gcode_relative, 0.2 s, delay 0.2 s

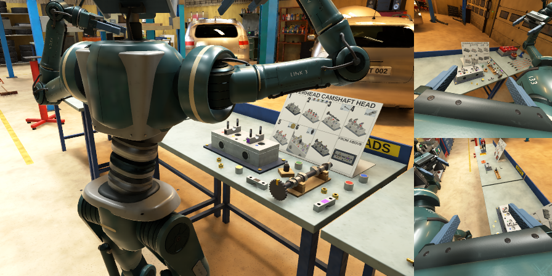R 306 -150 592, 35 76 -54, 93 -36 9, 110. L 240 271 531, 55 -77 -31, -81 -58 0, 110. Base. Camera -580 -584 554, 80 49 -35, 52 -85 -1

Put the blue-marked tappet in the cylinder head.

M100 (base) 8.6 2.3 1.9
